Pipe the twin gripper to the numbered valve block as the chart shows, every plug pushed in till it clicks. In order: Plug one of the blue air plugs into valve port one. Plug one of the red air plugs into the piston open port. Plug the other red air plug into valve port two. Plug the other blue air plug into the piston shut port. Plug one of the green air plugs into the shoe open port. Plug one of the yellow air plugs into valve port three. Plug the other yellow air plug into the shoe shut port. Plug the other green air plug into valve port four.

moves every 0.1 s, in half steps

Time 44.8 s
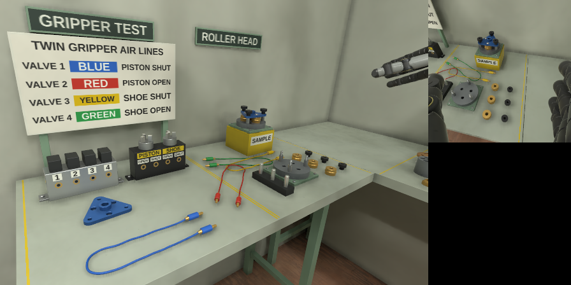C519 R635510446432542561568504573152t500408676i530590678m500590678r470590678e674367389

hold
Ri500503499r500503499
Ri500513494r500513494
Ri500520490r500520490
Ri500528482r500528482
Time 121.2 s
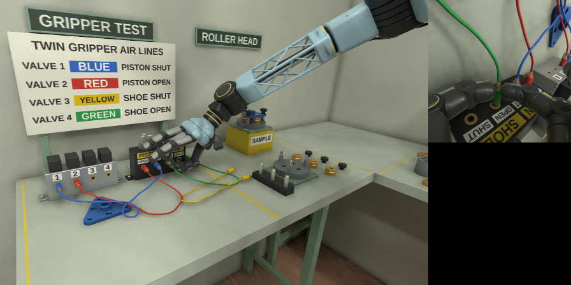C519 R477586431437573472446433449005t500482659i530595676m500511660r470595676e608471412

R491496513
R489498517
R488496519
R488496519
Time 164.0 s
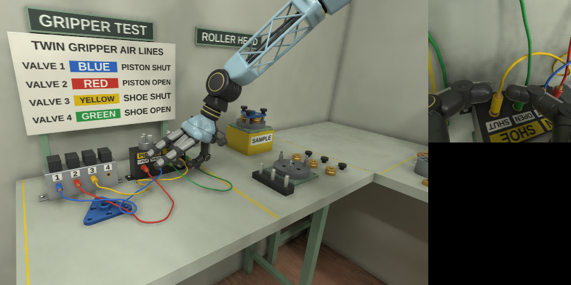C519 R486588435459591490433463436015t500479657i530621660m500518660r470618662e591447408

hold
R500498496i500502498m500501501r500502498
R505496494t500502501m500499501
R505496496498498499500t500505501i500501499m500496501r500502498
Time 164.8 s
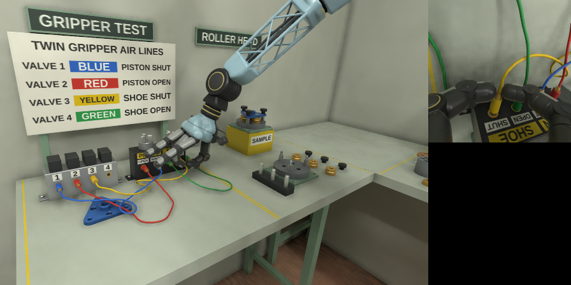C519 R486587434459591489434463435004t500484658i530624657m500512661r470622660e592447408

Rm500494500
Rt500500499m500498499
Rt500505498i500497503m500494496r500501499
Rt500507497i500493506m500492495r500496503
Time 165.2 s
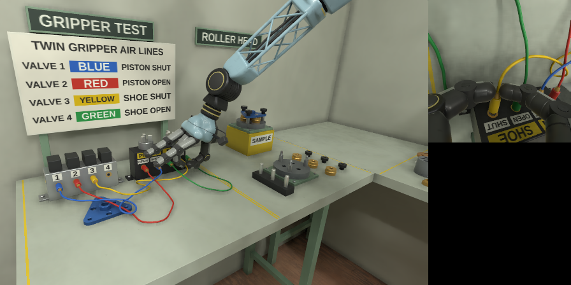C519 R486587434459591489434463435003t500483658i530624657m500509661r470622660e592447408

Ri500493506m500492495r500493506
Rt500506497i500492506r500492506
Ri500492506m500492495r500494504
R500498500i500492506m500491495r500495503
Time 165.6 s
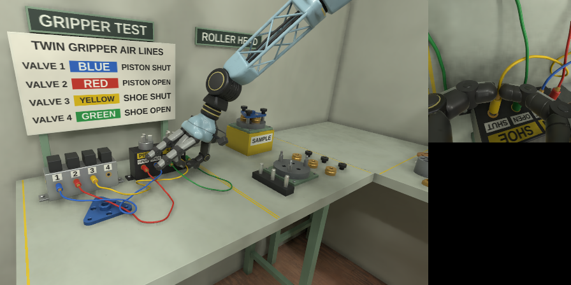C519 R486587434459591489434463435001t500485658i530615664m500509660r470612668e592447408

R499496502t500506497i500492505r500494504
R497496505i500492505r500493505
R496498507i500492505m500490495r500493504
R493500510t500507496i500492505m500488493r500497501
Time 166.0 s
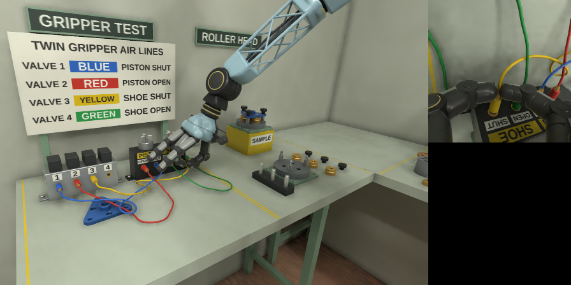C519 R486587435460591489434463435001t500485658i530606671m500509660r470605672e592447408

R490500511t500508495i500492504m500487492r500501499
R489498512t500509495i500494503m500485491r500498501
R489496517t500510495i500495502m500484490r500495502
R488496519i500496502m500483490r500496502
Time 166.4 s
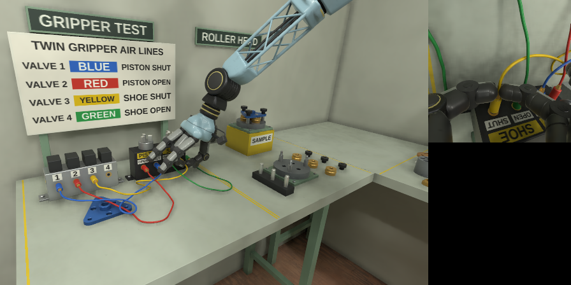C519 R485587436460591489434463435000t500485657i530598675m500509660r470601674e591448408

R487498516r500497502
Rt500510495r500496502
Rr500497501
R494498508
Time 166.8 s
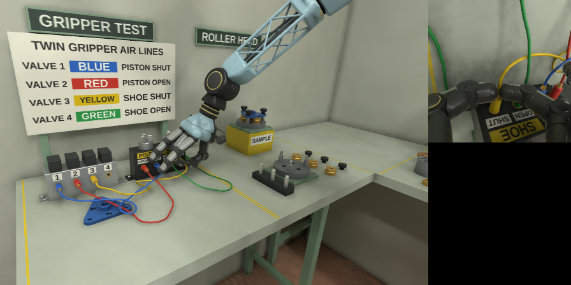C519 R485587436460591489433463435000t500485657i530595676m500509660r470596676e591448408

R498498504r500499500
R501498498
R503498495500500500500
R503498495
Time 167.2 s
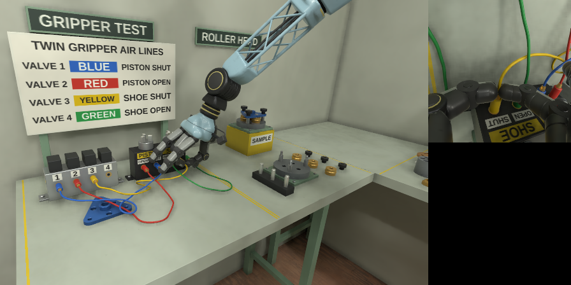C519 R485587436459591489433463435000t500485657i530595677m500508660r470596676e591447408

hold
hold
R501500498t500509495i500503498m500486491r500502499
R500498500t500501498i500514492m500497496r500513493
Rt500493500i500524485m500510499r500521487
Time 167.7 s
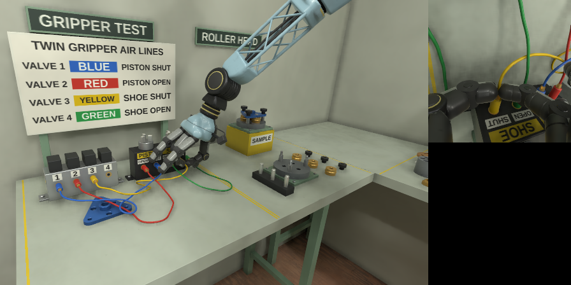C519 R485587436459591489433463435000t500485658i530598674m500508660r470599674e591447408

Rt500490501i500521487m500514500r500525483
R501500498t500490501i500515490m500515501r500518487
R505498496t500494500i500509493m500509501r500509493
R514490490i500506495m500503501r500504497
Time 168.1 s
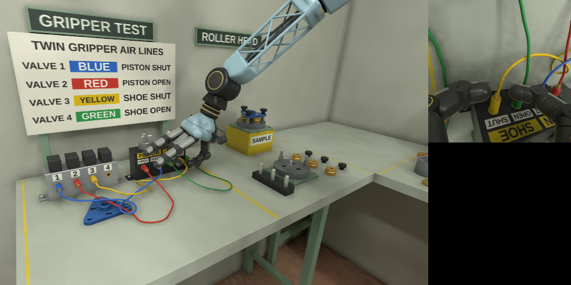C519 R485587435459591489433463435024t500476658i530621660m500523660r470623658e591447408

R525478486
R540470489500494496500m500499500
R547470497500488491500
R544478507501482485500
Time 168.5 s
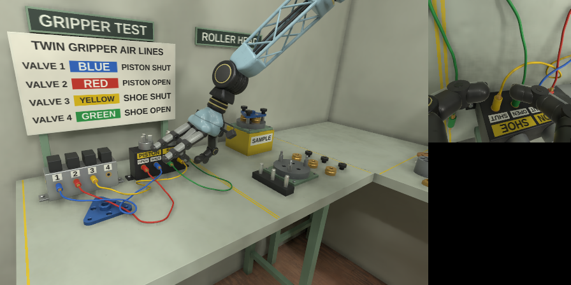C519 R493582433462592488435465433025t500475657i530624657m500523660r470625657e596439407

R537490508504476479500
R529496509505472478500
R529500509504472475500
R533502510506474476500
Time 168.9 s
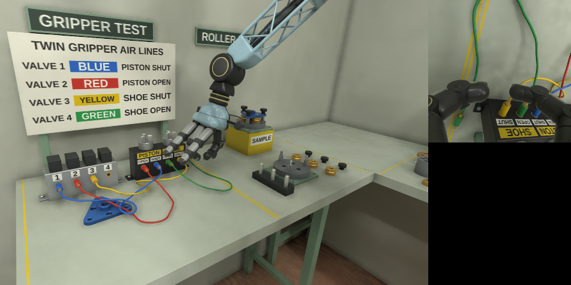C519 R500580435478597486444476421025t500475657i530624657m500523660r470625657e591436406

R534506509508474477500
R529512509506480480500
R525518508504488488500
R515516506501496494500
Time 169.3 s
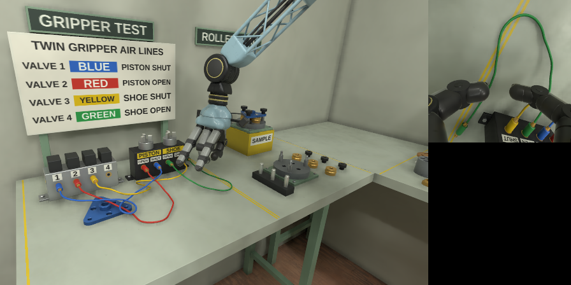C519 R507583437492599487454485413025t500475657i530624657m500523660r470625657e586436404

hold
hold
R500512496
R504524493
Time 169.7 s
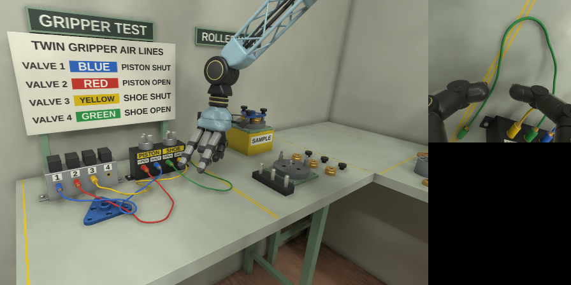C519 R507584437494599487454486413025t500475657i530624657m500523660r470625657e585437404

R504532488
R501532489503500499500
R500530491
R498526495
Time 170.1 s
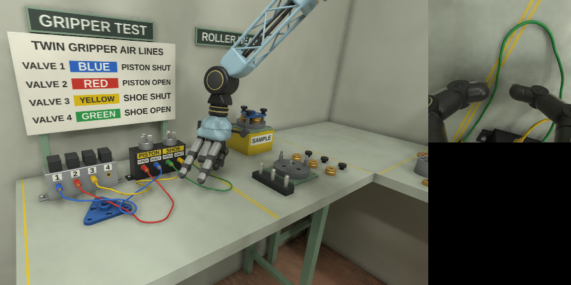C519 R508591435494599488454487412025t500475657i530624657m500523660r470625657e583440404

R499520497
R501514498
hold
hold
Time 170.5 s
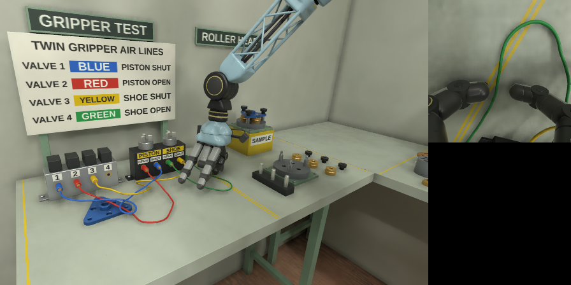C519 R508594435494599489454487412025t500475657i530624657m500523660r470625657e582442404

Rt500501501
hold
hold
R500504500
R498506499
Rt500499501
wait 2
Rt500498502
Rt500500502m500498500
Rt500503501m500495500
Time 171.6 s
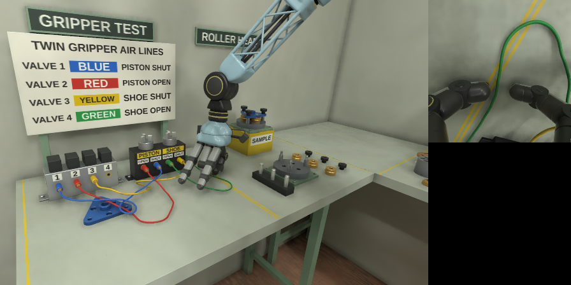C519 R508594435494599489453488412023t500476657i530624657m500523660r470625657e582442404

Rt500504501m500495500
Rm500495500
Rt500503501m500495500
Rt500502501m500495500
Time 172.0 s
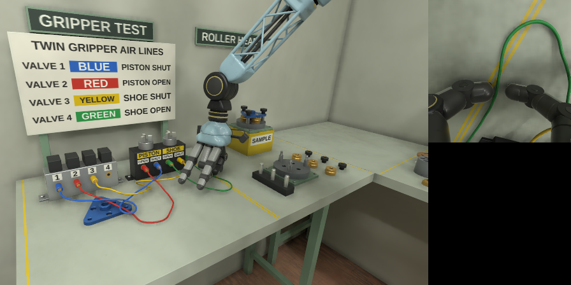C519 R508594435494599489453487412013t500480657i530624657m500517660r470625657e582442404

Rt500503501m500495500
Rt500503501m500495500
Rt500503501m500495500
Rt500504500m500495500
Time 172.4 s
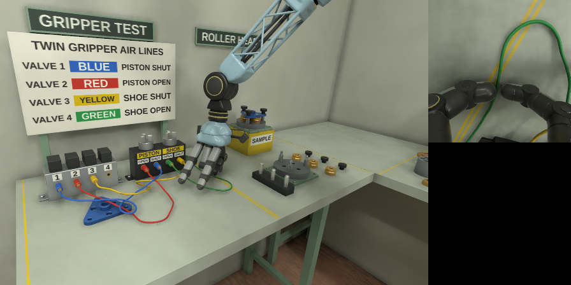C519 R508594435494599489454487412004t500484658i530624657m500511660r470625657e582443404

Rt500504500m500496500
Rt500504500
Rt500504501m500497500
Rm500495500
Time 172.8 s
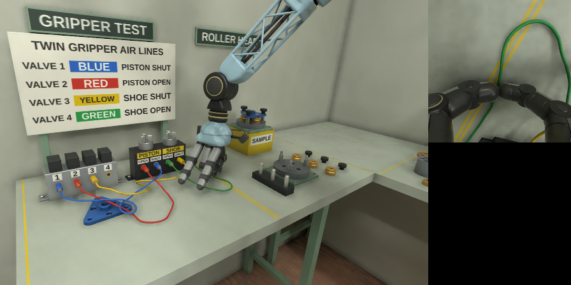C519 R508594435494599489454487412000t500488657i530624657m500508661r470625657e582443404

R501502498t500504500
R502492496t500501499m500496497
R506482492t500505497i500496504m500490494r500497502
R519476481499504502500t500508495i500493506m500485490r500493506
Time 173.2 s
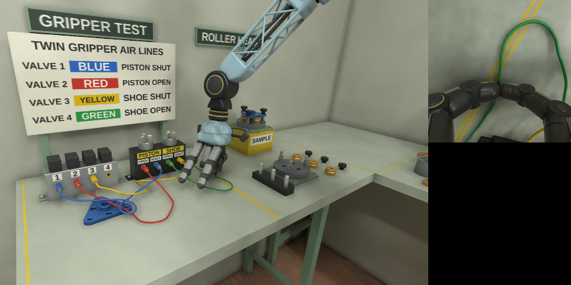C519 R508593434494599489454487412000t500488658i530624658m500507662r470624658e583441404

R534476466500508500500t500510494i500493506m500483489r500492506
R544482455500512500500i500492506r500492506
R544490451498514499500i500492506r500492506
R546496452498516499500i500492506r500492505
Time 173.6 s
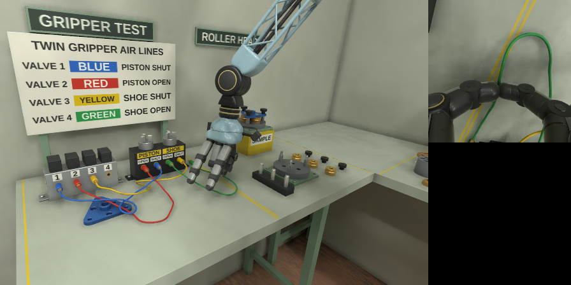C519 R516589426493599489447487416000t500488658i530615665m500507662r470614665e586431403

R546496452498518499500i500492505r500492505e515462492
R546498452500518500500i500492505r500492505
R546500450500516500500i500493504r500492505
R546502452498516499500i500493504r500492505
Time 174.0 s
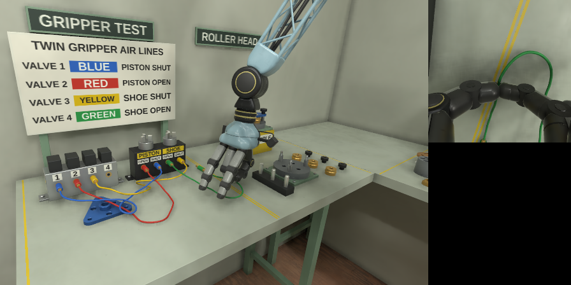C519 R525589416491599490437487424000t500488658i530605671m500507662r470605671e588422400

R545506453498514499500i500494503r500492504
R537514463498508499500i500495502r500494503
R526520473i500496502r500496502
R514516487i500496502r500497501
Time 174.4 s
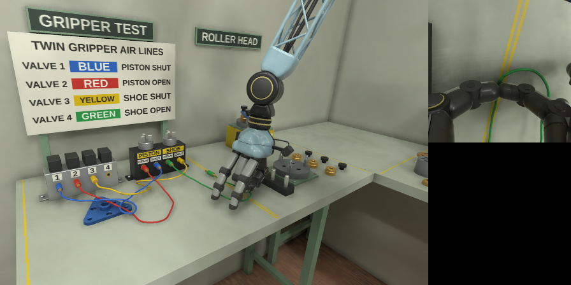C519 R533592408491599490432487428000t500488658i530598675m500507662r470597675e587419399

R505508494500500500500i500496502
Ri500497501
hold
hold
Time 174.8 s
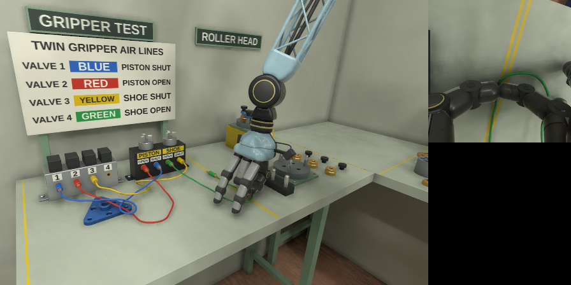C519 R534593407491599490432486428000t500488658i530594676m500507662r470595676e586419399

hold
hold
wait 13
Rt500509494i500501499m500484489r500501500
Rt500505496i500510495m500491493r500510495
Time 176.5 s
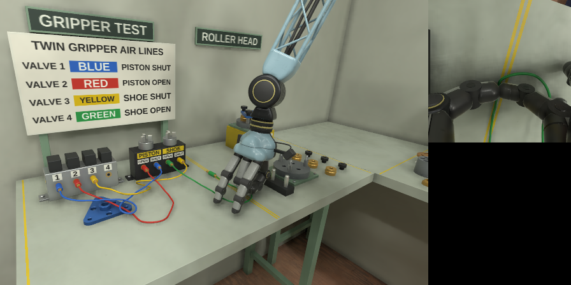C519 R534593407491599490432486428000t500488658i530595676m500507662r470596676e587420399

Rt500498499i500517491m500502497r500517491
Rt500494499i500523486m500508498r500525484
Rt500493500i500519487m500509499
Ri500514489m500508500r500514489
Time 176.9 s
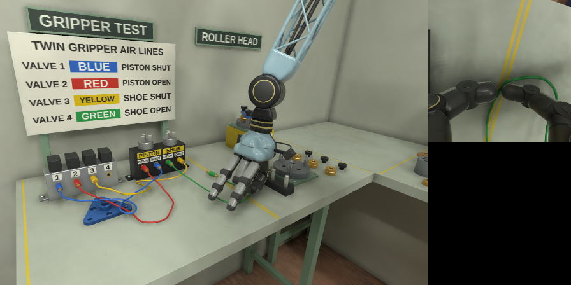C519 R534593407491599490432486428007t500484658i530619662m500514660r470620661e587420399

Rt500497500i500508493m500503500
Rt500499500
R500494500t500498500m500502500
R497478501t500495500m500505500
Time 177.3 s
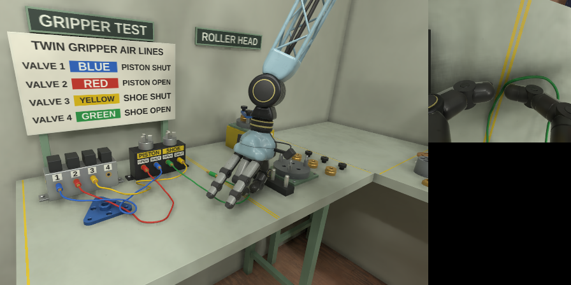C519 R534592407491599490432486428012t500481657i530624657m500517660r470625657e587419399

R495460504500502500500t500493500m500506500
R487448516
R474448532499502502500
R458466555496504503500
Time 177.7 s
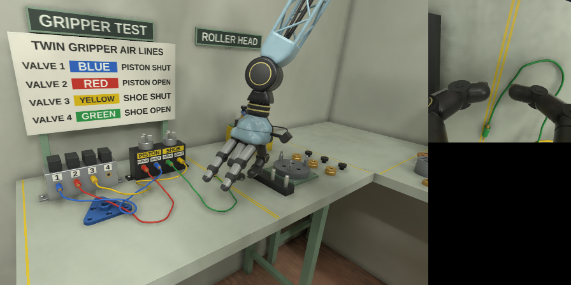C519 R530582412490599490431486429023t500475657i530624657m500522660r470625657e590414397

R445484571496504503500
R440500577496504503500
R440504572498504504500
R448508565499504502500
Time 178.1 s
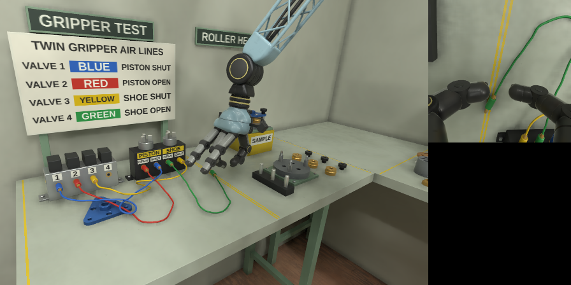C519 R518581427488599488429483432023t500475657i530624657m500522660r470625657e592423401

R455510556
R464512542
R474510529
R486504513
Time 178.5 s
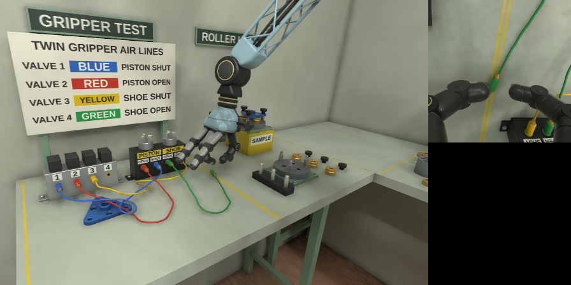C519 R511583435488599488429483432023t500475657i530624657m500522660r470625657e588431403

R496502503
hold
hold
R499510502499504502500t500498500m500502500
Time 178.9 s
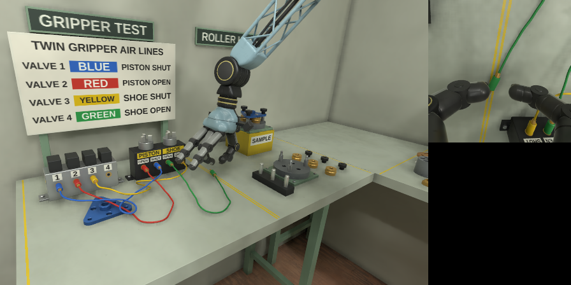C519 R511584435488599488428483432024t500475657i530624657m500522660r470625657e588431403

R498522504499506502500m500503500
R501532503500508500500
R499532502502506501500t500499501
R499530497
